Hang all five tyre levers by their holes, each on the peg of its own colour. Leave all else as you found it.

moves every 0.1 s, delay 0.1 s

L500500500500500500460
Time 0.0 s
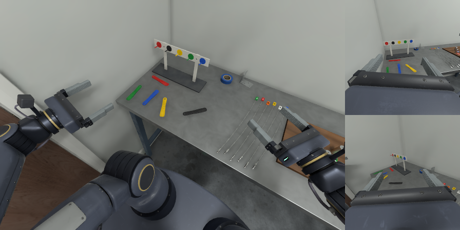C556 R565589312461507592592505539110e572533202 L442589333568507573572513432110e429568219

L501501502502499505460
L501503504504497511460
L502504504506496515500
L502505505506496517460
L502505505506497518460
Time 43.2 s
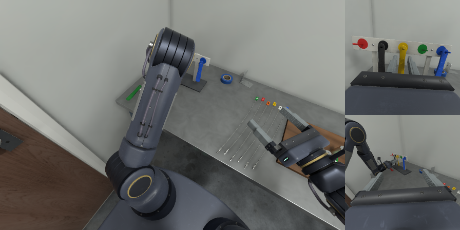C556 R564589312461507592592505539110e571534202 L504614409553484584585500447028e497555332

hold
L494500493494499499510
L489500488487497499500
L488501488484496499500
L490503492483495499500
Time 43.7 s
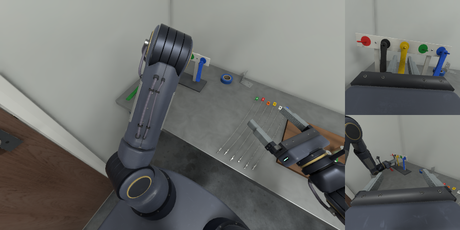C556 R564589312461507592592505539110e571533202 L501615406550494586586492450038e493547326

L490504494482494498500
L490504494481494498529
L490504495482494498500
L490504496483493499500
L490505497483492499500
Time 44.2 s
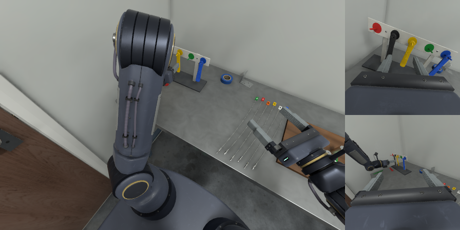C556 R564589312461507592592505539110e571533202 L497617404542520589590476463066e485538314

L490505497483491499500
L489505498483491499500
L490505498483491499500
L490506499484490499500
L490506499485489499500
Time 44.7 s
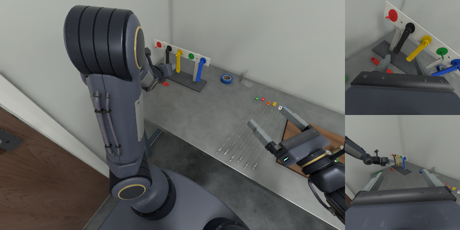C556 R565589312461507592592505539110e571533202 L491620403528547584593466488067e473532304

L490506499485489499500
L490506499485489500500
L490506499485488500500
L491506499485488500500
L491507499486488501500
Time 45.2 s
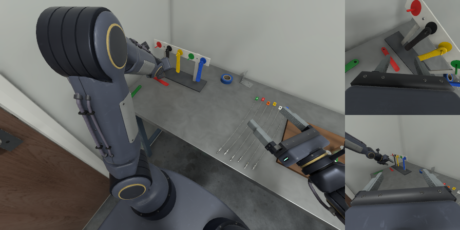C556 R565589312461507592592505539110e571533202 L486624403511571569592466521067e466532304

L491507499486487501500
L492506499487487501500
L492505499487486502500
L492506499487486503500
L493506499488486503500e523508515
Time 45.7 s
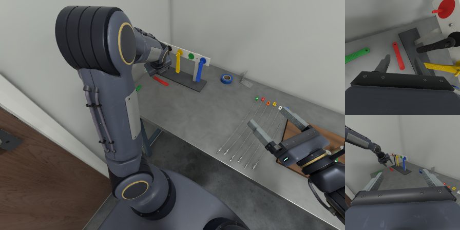C556 R565589312461507592592505538110e571533202 L482628403495586551584476548067e471534309

L493506499489486503500e523509515
L494505499489486503500e522511517
L494506499489486504500
L494506498490487504500
L497504498494492503500
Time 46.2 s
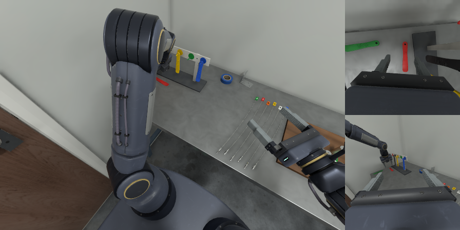C556 R564589312461507592592505538110e571533201 L478632403477594525567496574067e484541320

L498501499
hold
hold
L497508501
L495518503500500499500
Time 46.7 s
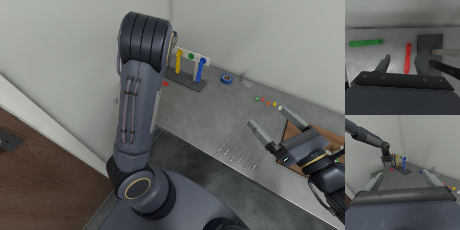C556 R564589312461507592592505539110e571533201 L477632402474594521564500577067e486541321

L494520504
L495518503
L496514502
L496510502
hold
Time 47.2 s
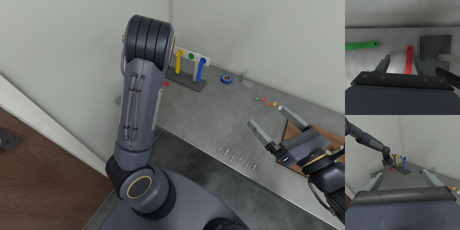C556 R564589312461507592592505539110e571533201 L474643404475595521563500577067e486545326

hold
L500499499
L500499499500500500460
L500499499500500500460
L500499499500500500460
hold
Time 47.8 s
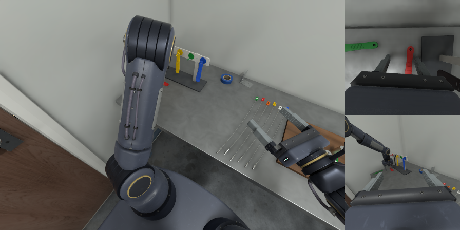C556 R564589312461507592592505539110e571533201 L474643405475595521564500577064e486546326

L499500499500500500460
L499500499500500500460
L500499499500500500472
hold
hold
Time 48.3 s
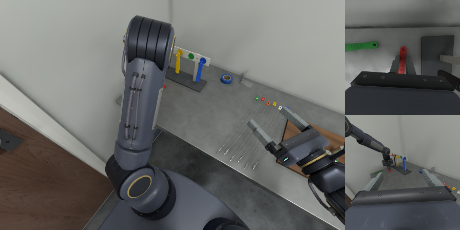C556 R564589312461507592592505539110e571533201 L474643405475595520564500577016e486546326

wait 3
L499491501506504501500
L498483503511508502500
L498481504514510502500
L498485504515511503500
L498486504515511503500
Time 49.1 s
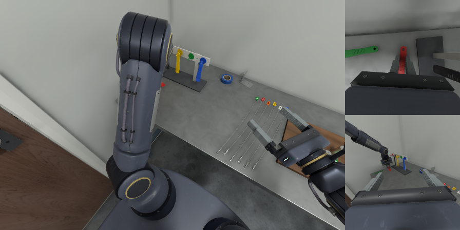C556 R564589312461507592592505539110e571533202 L474637406476589538572490568016e484540318

L498485504515511503500
L498486504515511503500
L498486504515511503500
L497486504515511503500
L497486504516511504500
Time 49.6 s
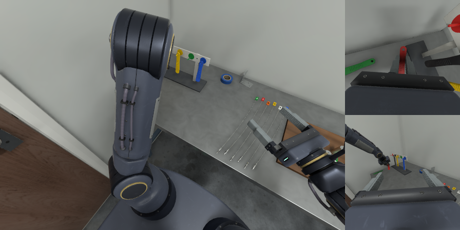C556 R564589312461507592592505539110e571533202 L473631409482575564584479549016e486537311

L498487504516511504500
L498486504515511503500e522507499
L498486504515511503500e516508503
L498487504515511503500e516510507
L498488504516511503500e515512513
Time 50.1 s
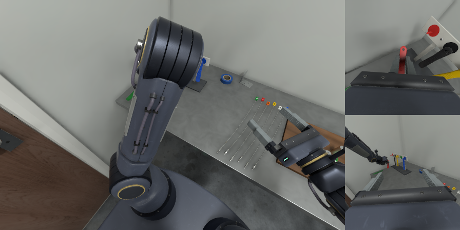C556 R564589312461507592592505539110e571534202 L472623411495550586594474521016e500541309

L499488504516511503500e510512517
L499489504515511503500e505513520
L499489504515511502500e501513522
L500490503515512502500
L501491503515512503500
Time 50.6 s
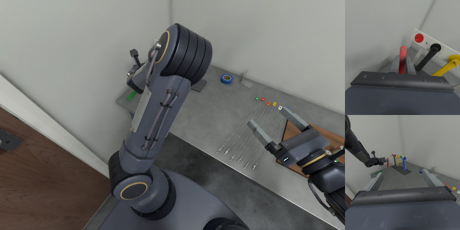C556 R564590312461507592592505539110e571533202 L471618414510527596597477496016e502546318

L501491504516511503500
L502491504516511503500
L503492503515512503500
L503493503515512503500
L505495505515511503500
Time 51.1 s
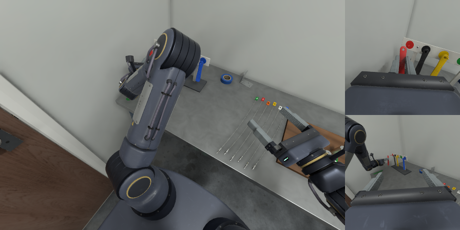C556 R564589312461507592592505539110e571533202 L473613416532498595594489467016e498558335

L505496505514510502500
L504497504508506501500
L503499503
L502499502
L501499501
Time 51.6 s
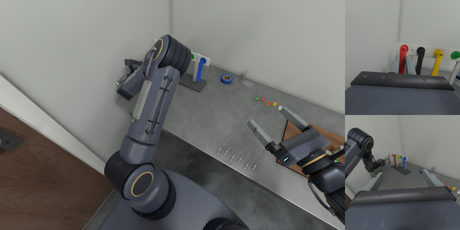C556 R564589312461507592592505539110e571533201 L475612418544484589590497456016e496564342

hold
hold
hold
L500500500
L501501501
L502501502
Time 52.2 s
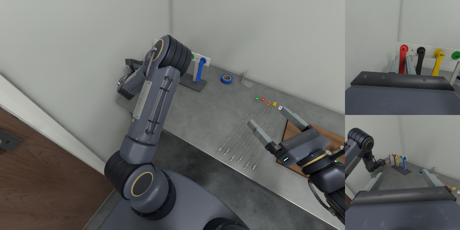C556 R564589312461507592592505539110e571533201 L475612419543485589590497456016e497564342

L502501503
L502500503
L503500504
L503500504
L503500504
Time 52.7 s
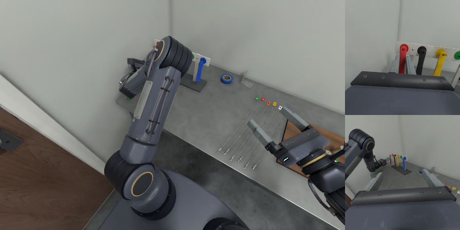C556 R564589312461507592592505539110e571534201 L477613422543484589590497456016e497565342

L502500504
L503500504
L503500503
L503500503
L502500503
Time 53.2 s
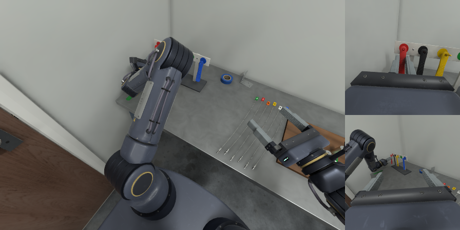C556 R564589312461507592592505539110e571534201 L479614424543485589590497456016e498566342

hold
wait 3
L500499499500500500512
hold
hold
hold
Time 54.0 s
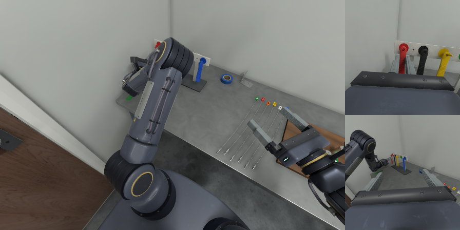C556 R564589312461507592592505539110e571534201 L479614425543485589590497456024e498566342

hold
hold
hold
hold
hold
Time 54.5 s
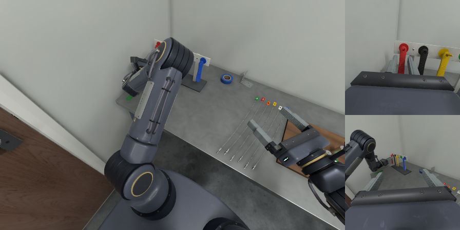C556 R564589312461507592592505539110e571534201 L479614425543485589590497456028e498566342

L493500490495501503510
L487501480490501506500
L485502476486501507500
L487504478484501508500
L487505478483501509500
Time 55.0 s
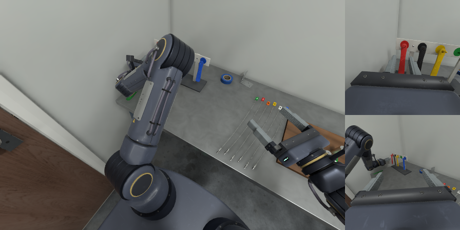C556 R564589312461507592592505539110e571533202 L474615417545503589589498455038e498559337

L487506477483501509528
L486507476483501509500
L486508476484501509500
L485508476483500510500
L485508477483500510500
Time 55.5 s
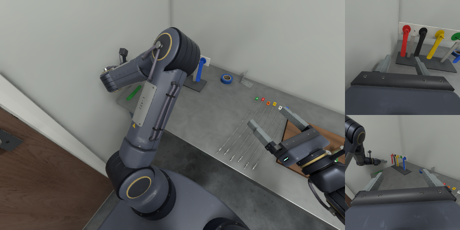C556 R564589312461507592592505539110e571533202 L467619406543535583589499454066e500554330

L487509478484501509500e510502495
L487509478483501509500e510505499
L488509478483501509500e510506500
L488510479483501509500e509507501
L488510482484501509500e509510503
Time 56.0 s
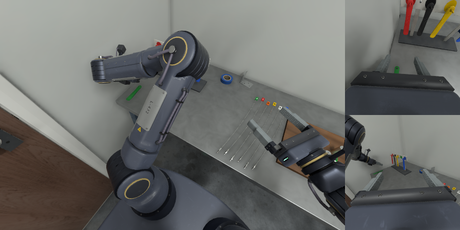C556 R564590312461507592592505539110e571533202 L460624394535566566589500453066e505555327

L489510483483501509500e510512505
L491509485483501509500e510513506
L492510486483501509500e510514507
L494510490484500509500e510516508
L496510493485500508500e509517509
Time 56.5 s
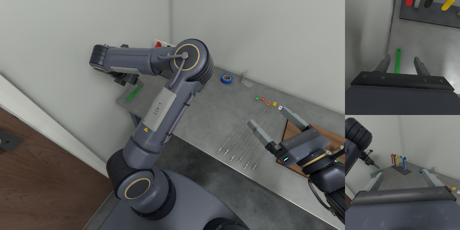C556 R564589312461507592592505539110e571533202 L454630385521590538588500452066e512563331

L498506496491501505500
hold
L500499499500500500500
L500499499
hold
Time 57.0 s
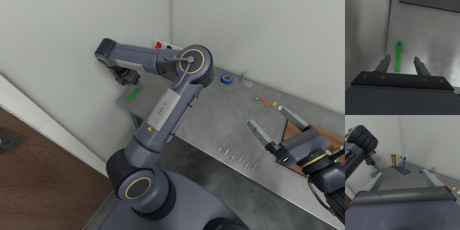C556 R564590312461507592592505539110e571534202 L453632383515595527588500452066e513565332

hold
hold
hold
hold
L501509502
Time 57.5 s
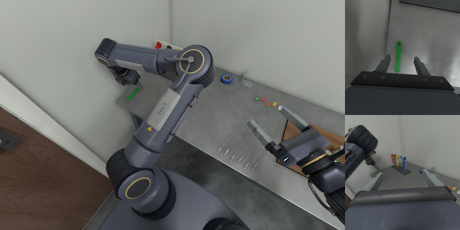C556 R564590312461507592592505539110e571533202 L453632383515595528588500452066e513565332

L503518505
L504520505
L503519504
L502514503
L501510502e501508505
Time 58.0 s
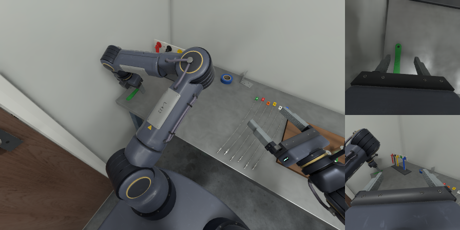C556 R564590312461507592592505539110e571533202 L455641386515595527587500452066e513568334

L500505501
hold
L500499499
L500499499500500499460
L500499499500500499460
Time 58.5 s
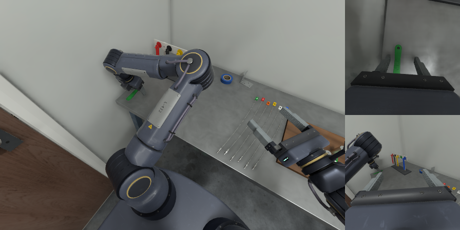C556 R564590312461507592592505539110e571533202 L455644386515595528587500452066e514570336

L500499500500500500460
L500499499500500500460
L499499499500500500460
L499499499500500500468
hold
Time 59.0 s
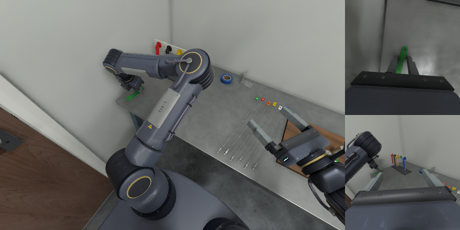C556 R564590312461507592592505539110e571533202 L455644386516595527587499452023e513570336

hold
hold
hold
L505491500503501495500
L510483501506503489500
L513482500508504486500
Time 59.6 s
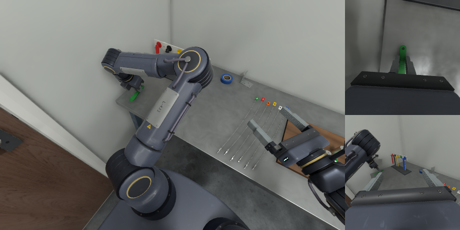C556 R564590312461507592592505539110e571533201 L457641387521593530587496451016e512569335

L516484500509505485500
L519485501510506485500e484482495
L521485500510506485500e486485495
L523485500511506486500
L525486500511505487500
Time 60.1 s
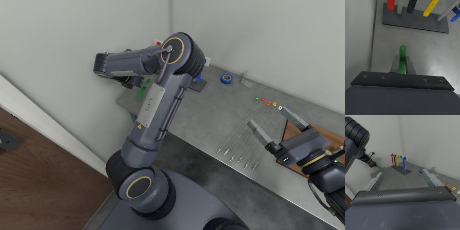C556 R564590312461507592592505539110e571533202 L468632387551575543577482439016e502556331

L527485501512505488500
L530485501513505488500
L531485500514504489500
L530486501515502490500e501493490
L531486502516501490500e503495491
